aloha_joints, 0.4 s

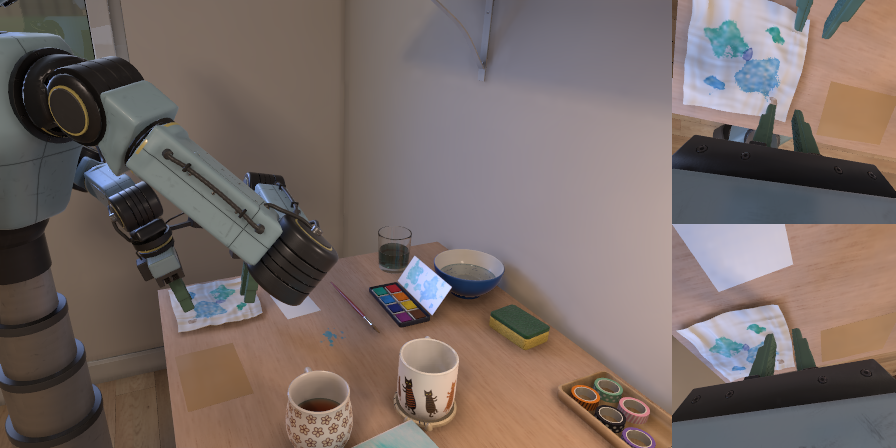R joints 6 54 -30 123 61 -96 88, 257 -277 60, -19 11 -97, -68 -73 5, 24. L joints 52 -14 -105 99 -143 85 -105, 179 -189 63, 19 -22 -96, -68 -73 4, 24. Torso joints 318. Camera -465 -789 577, 84 37 -39, 41 -91 0
[0.909, -0.243, -1.841, 1.725, -2.488, 1.481, -1.824, 0.22, 0.097, 0.936, -0.526, 2.140, 1.057, -1.684, 1.529, 0.22, 0.318]

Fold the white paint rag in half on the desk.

[0.811, -0.253, -1.860, 1.654, -2.584, 1.490, -1.865, 0.22, 0.066, 0.924, -0.535, 2.074, 1.025, -1.603, 1.468, 0.22, 0.318]
